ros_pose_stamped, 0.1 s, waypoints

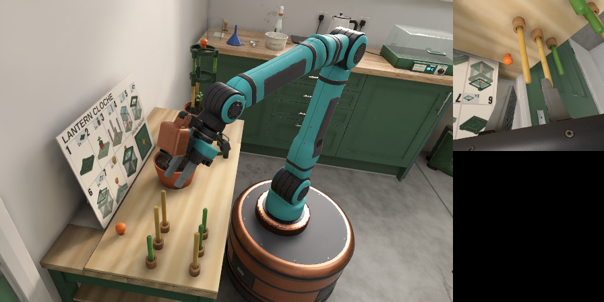R 448 469 188, 41 49 -77, -77 64 0, 36. Camera 282 994 675, 7 -81 -58, -98 -15 10
pose: {position: {x: 0.4479, y: 0.4687, z: 0.1884}, orientation: {x: -0.400, y: 0.851, z: 0.144, w: 0.306}}
gripper: {position: 0.0355}

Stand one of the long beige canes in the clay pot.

pose: {position: {x: 0.4586, y: 0.4807, z: 0.1700}, orientation: {x: -0.400, y: 0.851, z: 0.144, w: 0.306}}
